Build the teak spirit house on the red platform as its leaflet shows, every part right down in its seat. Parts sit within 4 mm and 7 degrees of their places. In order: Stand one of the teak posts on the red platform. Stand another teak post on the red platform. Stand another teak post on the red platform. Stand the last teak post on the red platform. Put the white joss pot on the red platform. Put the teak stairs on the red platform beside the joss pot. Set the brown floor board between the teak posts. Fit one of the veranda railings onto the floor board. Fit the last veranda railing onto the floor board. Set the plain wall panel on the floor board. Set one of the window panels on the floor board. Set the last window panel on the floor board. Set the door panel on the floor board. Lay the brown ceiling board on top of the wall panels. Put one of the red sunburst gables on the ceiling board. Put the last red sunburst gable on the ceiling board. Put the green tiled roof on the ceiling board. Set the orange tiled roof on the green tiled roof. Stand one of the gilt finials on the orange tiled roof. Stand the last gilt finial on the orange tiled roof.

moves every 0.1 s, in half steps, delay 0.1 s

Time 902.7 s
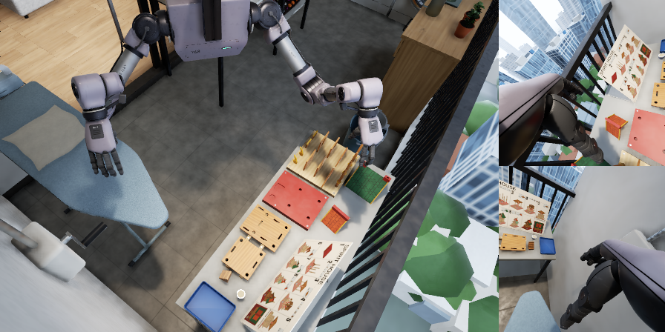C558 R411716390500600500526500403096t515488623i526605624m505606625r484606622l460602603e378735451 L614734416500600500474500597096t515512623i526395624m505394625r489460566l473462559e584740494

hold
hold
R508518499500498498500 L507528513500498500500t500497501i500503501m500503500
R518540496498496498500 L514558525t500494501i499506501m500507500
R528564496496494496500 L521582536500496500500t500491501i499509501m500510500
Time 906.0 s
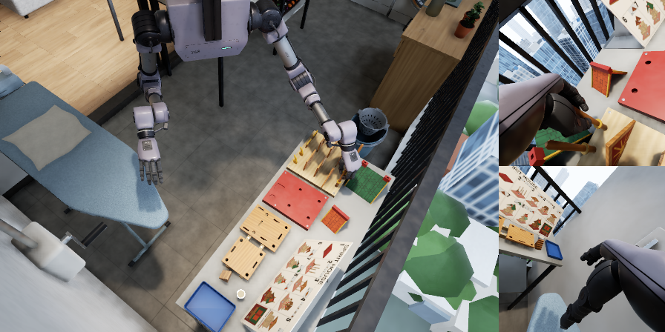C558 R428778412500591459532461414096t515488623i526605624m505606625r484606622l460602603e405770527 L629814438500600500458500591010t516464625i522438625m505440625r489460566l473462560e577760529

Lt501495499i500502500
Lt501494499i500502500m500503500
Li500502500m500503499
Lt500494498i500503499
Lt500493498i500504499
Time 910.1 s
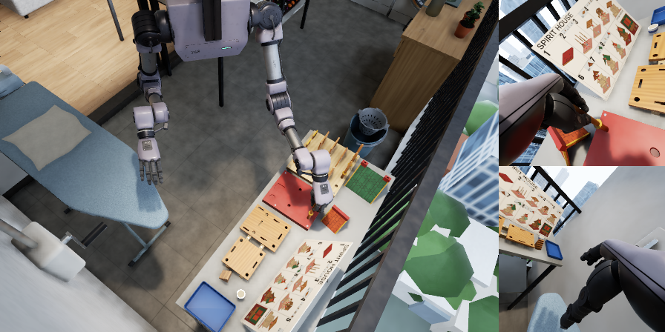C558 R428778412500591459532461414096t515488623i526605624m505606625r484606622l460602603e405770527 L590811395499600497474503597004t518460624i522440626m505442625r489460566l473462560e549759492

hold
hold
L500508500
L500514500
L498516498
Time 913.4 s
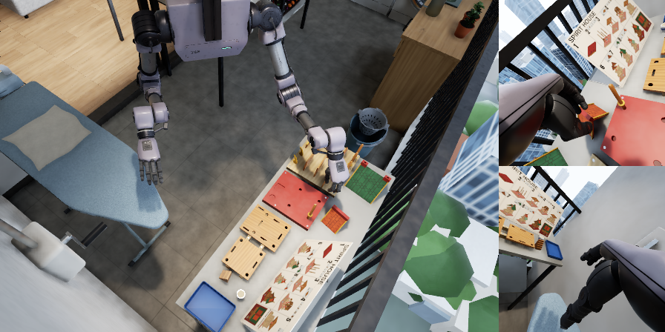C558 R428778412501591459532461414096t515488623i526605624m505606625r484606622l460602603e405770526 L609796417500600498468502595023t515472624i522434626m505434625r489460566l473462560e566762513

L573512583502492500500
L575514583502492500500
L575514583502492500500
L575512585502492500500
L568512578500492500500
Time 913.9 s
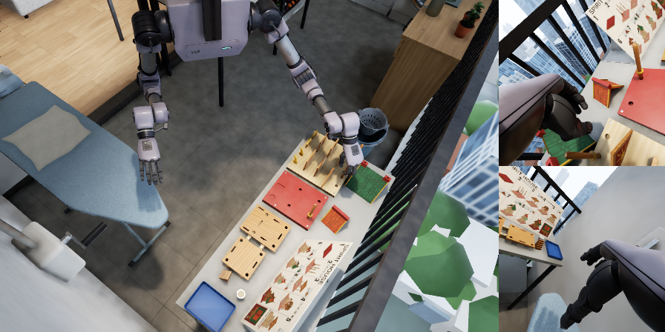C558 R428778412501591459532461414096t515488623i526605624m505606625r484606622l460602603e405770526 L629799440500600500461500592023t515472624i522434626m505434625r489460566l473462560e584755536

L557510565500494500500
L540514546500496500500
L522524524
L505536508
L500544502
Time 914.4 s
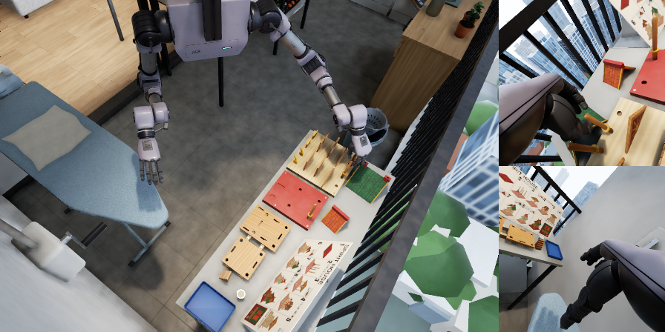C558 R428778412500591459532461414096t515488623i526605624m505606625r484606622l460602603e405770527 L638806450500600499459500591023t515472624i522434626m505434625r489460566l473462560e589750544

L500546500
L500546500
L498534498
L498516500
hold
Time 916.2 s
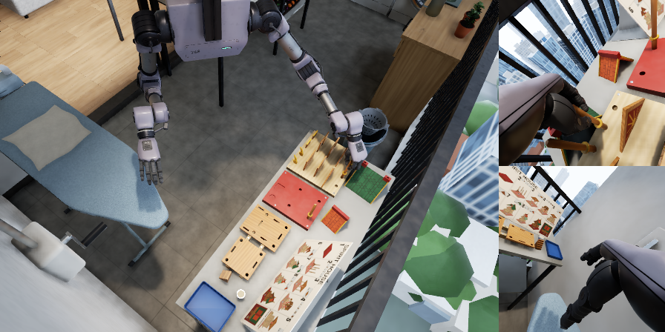C558 R428778412500591459532461414096t515488623i526605624m505606625r484606622l460602603e405770527 L638814451500600499459500591008t517463624i522439626m505440625r489460566l473462560e585754541

Lt501494499m500503499
L500496500t501493498m500503499
L500482500
L500468498t501493498
L493468491
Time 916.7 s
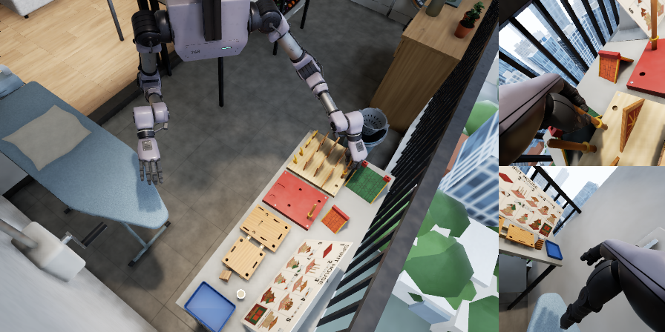C558 R428778412500591459532461414096t515488623i526605624m505606625r484606622l460602603e405770527 L638812451500600499459500591004t518460624i522440625m505441625r489460566l473462560e586753542

L477474482502502500500
L455476466500510500500t500493498
L436474452500516500500
L425474443500518502500
L423476441500518502500
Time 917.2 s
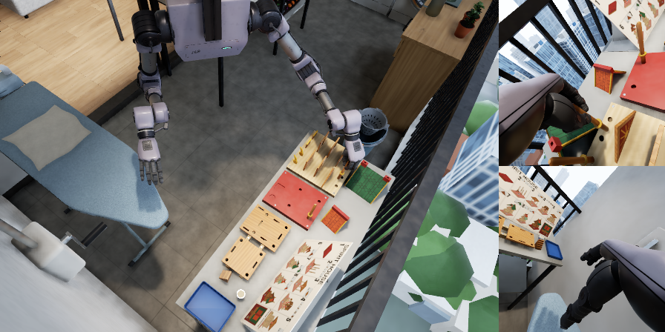C558 R428778412500591459532461414096t515488623i526605624m505606625r484606622l460602603e405770527 L627804442500600500466500594004t518459624i522439625m505441625r489460566l473462560e582757537

L421480443498520500500
L418486445498520500500
L412492444500520502500
L414498447500520502500
L412504448500520502500
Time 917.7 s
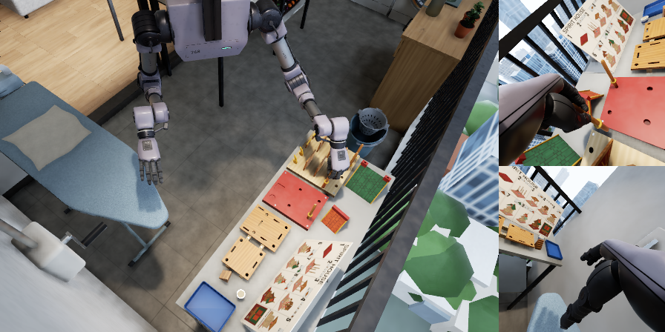C558 R428778412500591459532461414096t515488623i526605624m505606625r484606622l460602603e405770527 L604800427499600499484501599004t518459624i522439625m505441625r489460566l473462560e567764523

L412512454500518500500
L409516456498520500500
L411518458498520502500
L417520463498518502500
L421520465498516500500
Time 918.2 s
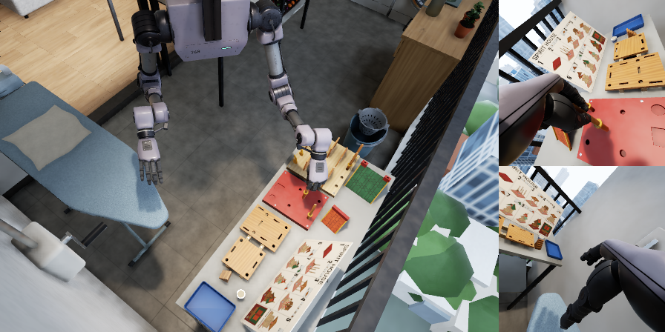C558 R428778412500591459532461414096t515488623i526605624m505606625r484606622l460602603e405770527 L581804415498600498502502600004t518459624i522439625m505441625r489460566l473462560e549768512

L440520475500512500500
L467516487500506500500
L488510495500504500500
hold
hold
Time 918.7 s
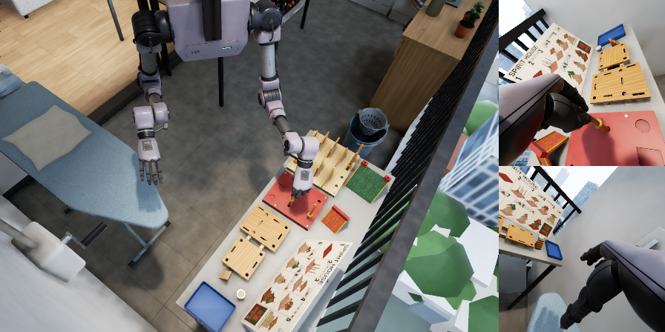C558 R428778412500591459532461414096t515488623i526605624m505606625r484606622l460602603e405770527 L569808410498600498510502599004t518459624i522439625m505441625r489460566l473462560e542768508

hold
L498500500
L498502500498500500500
L498504500
L500504500
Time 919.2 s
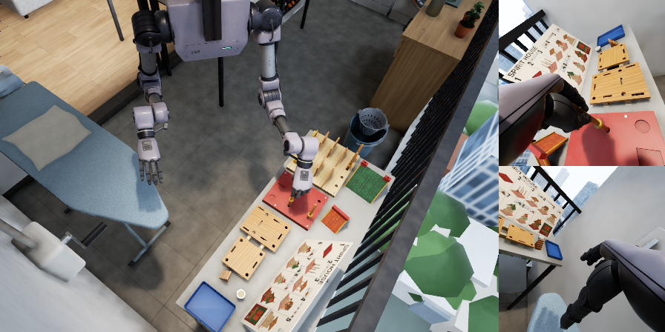C558 R428778412500591459532461414096t515488623i526605624m505606625r484606622l460602603e405770527 L569808410498600497510503599004t518459624i522439625m505441625r489460566l473462560e542768508

L500506500
L500506500
L500508500
L500508500
L500506500
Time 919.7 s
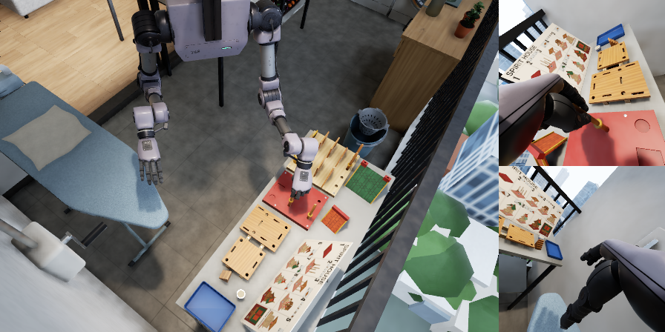C558 R428778412500591459532461414096t515488623i526605624m505606625r484606622l460602603e405770527 L569810410498600497510503599004t518459624i522439625m505441625r489460566l473462560e542768509

hold
hold
hold
L500508500
L500516502
L498518502
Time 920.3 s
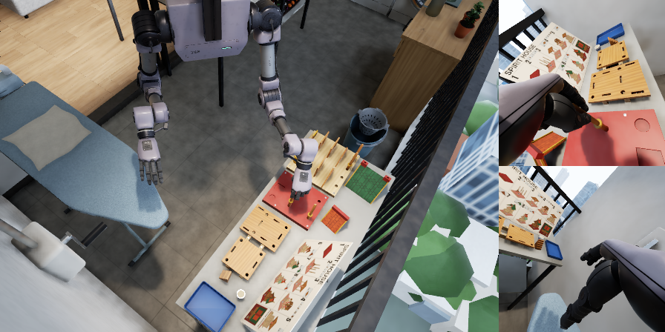C558 R428778412500591459532461414096t515488623i526605624m505606625r484606622l460602603e405770527 L569812410498600497510503599004t518459624i522439625m505441625r489460566l473462560e541769509

L498516502
L500508500498500500500
hold
hold
L500502500
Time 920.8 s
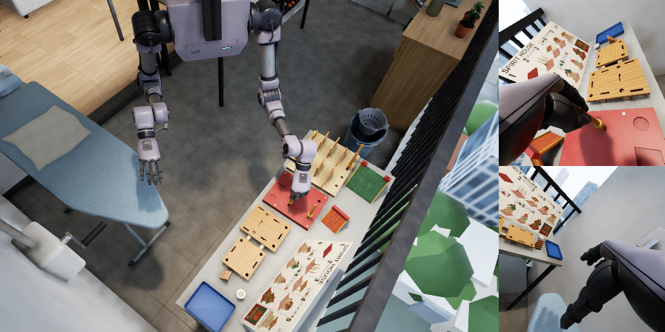C558 R428778412500591459532461414096t515488623i526605624m505606625r484606622l460602603e405770527 L569814410498600496510504599004t518459624i522439625m505441625r489460566l473462560e541769509

Lt499499499i500502499m500502499
Lt500499500i500501500m500501500
Lt500501500i500499500m500499500
hold
Li500499500m500498500
Lt500501500i500499500
Lt500503500i500496500m500496500
Lt499509500i501493500m500493500
Lt498510500i501495500
Lt498508500i500498500m500497500
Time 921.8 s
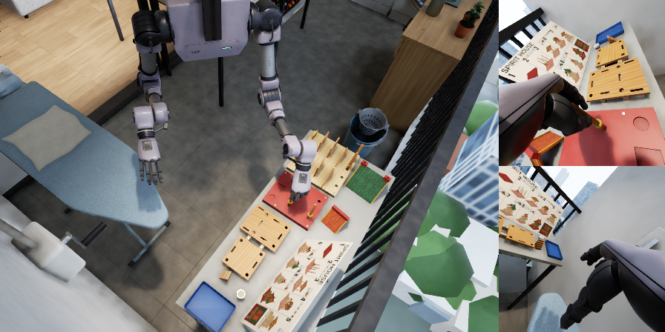C558 R428778412500591459532461414096t515488623i526605624m505606625r484606622l460602603e405770527 L569814411498600496510504599020t517467624i522432626m505434625r489460566l473462560e541769509

Lt498504500i500501500m500501500
Li500503500
L500496500
L500474500
L500452500
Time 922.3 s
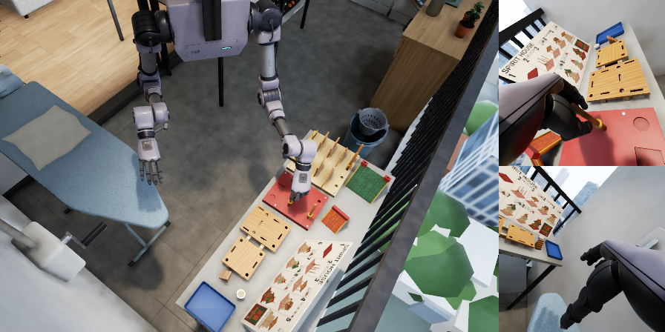C558 R428778412500591459532461414096t515488623i526605624m505606625r484606622l460602603e405770527 L569812411498600496510504599022t515471624i522434626m505434625r489460566l473462560e541769509

L500440500
L502442500
L511456507
L527470518502500500500
L551482536
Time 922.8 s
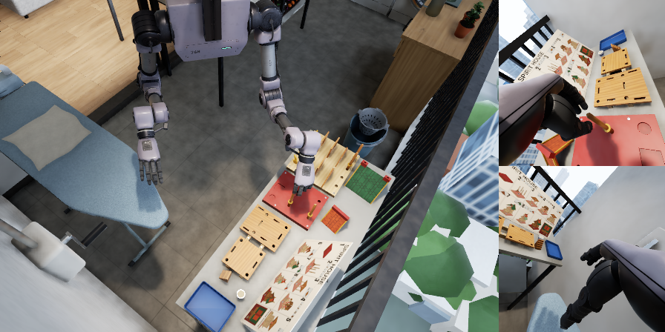C558 R428778412500591459532461414096t515488623i526605624m505606625r484606622l460602603e405770527 L572799412499600496510504599022t515471624i522435626m505434625r489460566l473462560e545768510

L574488550
L585492559502500500500
L587494562
L589498562
L591500562500498500500
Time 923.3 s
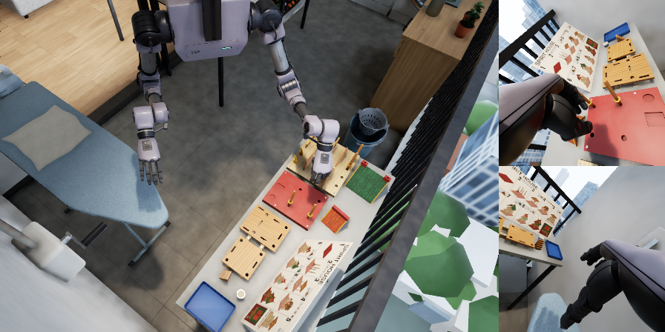C558 R428778412501591459532461414096t515488623i526605624m505606625r484606622l460602603e405770526 L594797428499600497510503599022t515471624i522435626m505434625r489460566l473462560e569764526

L593502562
L589502560502500500500
L589504560
L593506562502500498500
L591508560
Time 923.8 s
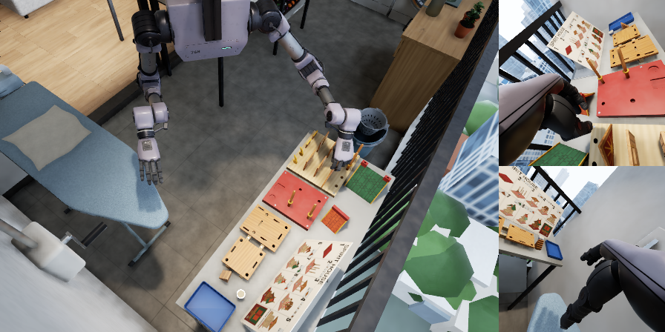C558 R428778412501591459532461414096t515488623i526605624m505606625r484606622l460602603e405770527 L619798444499600499510501600022t515471624i522435626m505435625r489460566l473462560e590749543

L591508560
L589506560
L587506560
L578506551502498498500
L561508539
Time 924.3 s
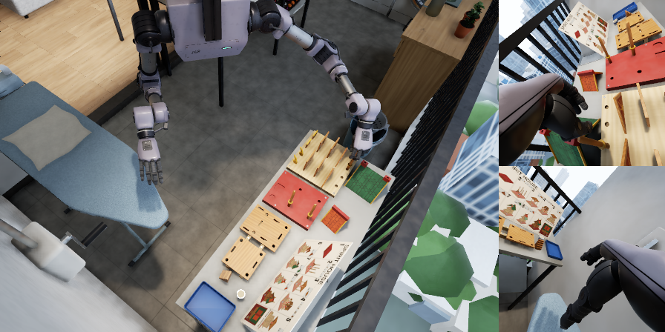C558 R428778412501591459532461414096t515488623i526605624m505606625r484606622l460602603e405770527 L642800460500600500509500600022t515471624i522435626m505435625r489460566l473462560e601735549

L532518523
L513532511
L502542502
L500546498
L500546498
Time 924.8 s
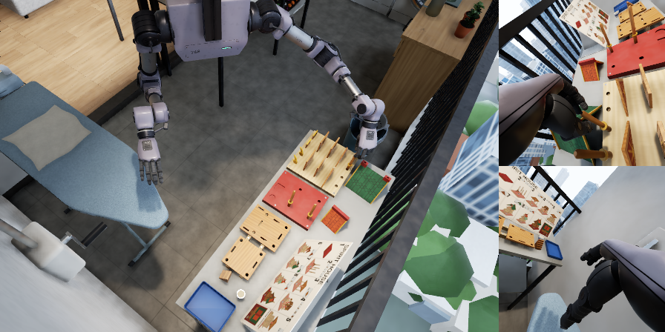C558 R428778412500591459532461414096t515488623i526605624m505606625r484606622l460602603e405770527 L647808463500600500509500600022t515471624i522435626m505435625r489460566l473462560e599739545

L500542500
L498524500
L500508500
hold
L500500500
Lt500497500i500502500m500502500
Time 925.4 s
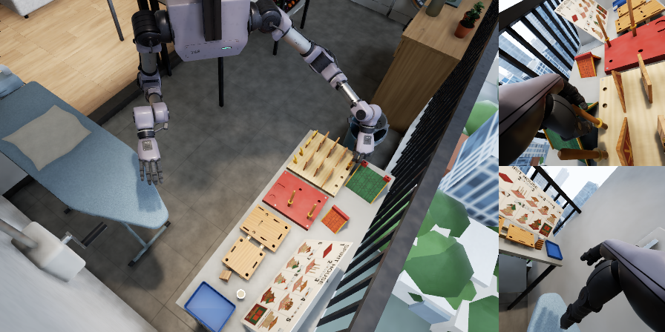C558 R428778412500591459532461414096t515488623i526605624m505606625r484606622l460602603e405770527 L647814463500600500509500600022t515471624i522435626m505435625r489460566l473462560e597742542

hold
hold
Lt500497500i500502500m500502500
Lt500497500
Lt501497500i500502500m500502500
Lt501496500i500502500m500502500
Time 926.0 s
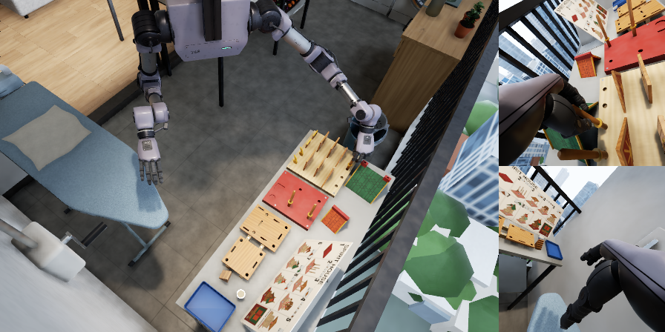C558 R428778412500591459532461414096t515488623i526605624m505606625r484606622l460602603e405770527 L647814463500600500509500600013t516466624i522438626m505438625r489460566l473462560e597742542

Lt501496500i500502500m500502500
Lt501496500i500502500m500502500
Lt501495499i500503499m500502499
Lt501495499i500503499m500503499
Lt501494498i500503499
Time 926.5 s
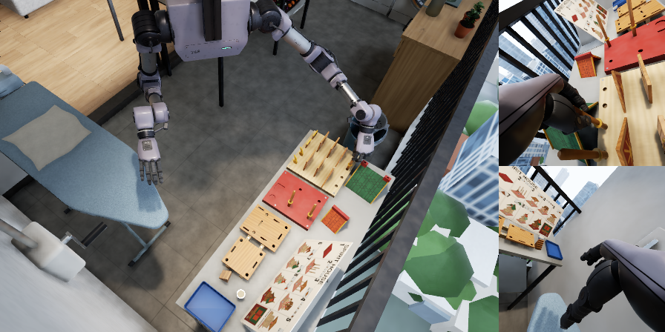C558 R428778412500591459532461414096t515488623i526605624m505606625r484606622l460602603e405770527 L647814463500600500509500600006t517461624i522441625m505440624r489460566l473462560e597742542

Lt501493498m500502500
L500496500
L500480500
L498466498t501494498
L491470491500498500500
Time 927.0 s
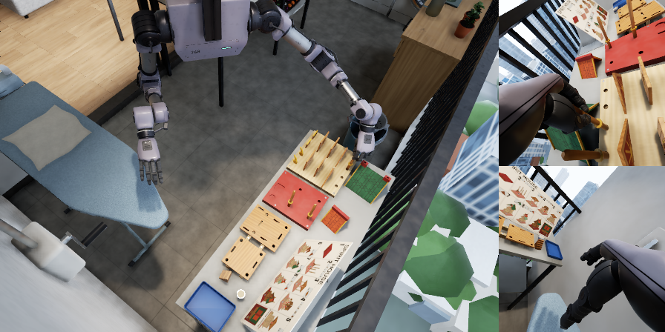C558 R428778412500591459532461414096t515488623i526605624m505606625r484606622l460602603e405770527 L647810463501600500509500600004t518460624i522440625m505440625r489460566l473462560e598740544

L480480478500496502500
L458490456500492502500
L441494437498486502500
L430498426498484500500
L427498419498482500500
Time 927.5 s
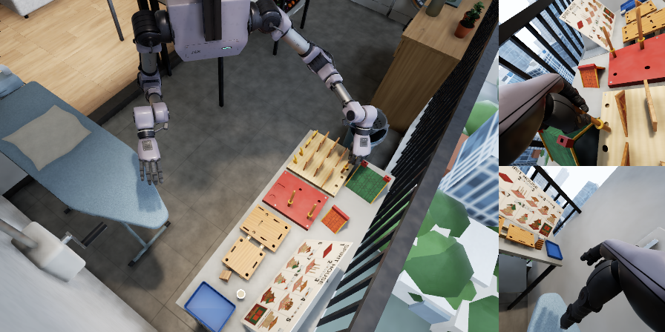C558 R428778412500591459532461414096t515488623i526605624m505606625r484606622l460602603e405770527 L635807450500600499499501600004t518459624i522440625m505440625r489460566l473462560e593747542

L427496417498482500500
L429496420498482500500
L429498420500482500500
L429498418500484500500
L432500422500484500500
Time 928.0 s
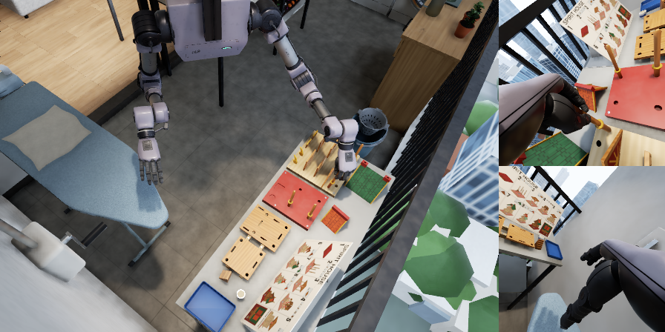C558 R428778412500591459532461414096t515488623i526605624m505606625r484606622l460602603e405770527 L615806428499600498483502598004t518459624i522440625m505440625r489460566l473462560e574761524

L440502433500486500500
L454506450498490500500
L476508472500494500500
L491506489500496498500
hold
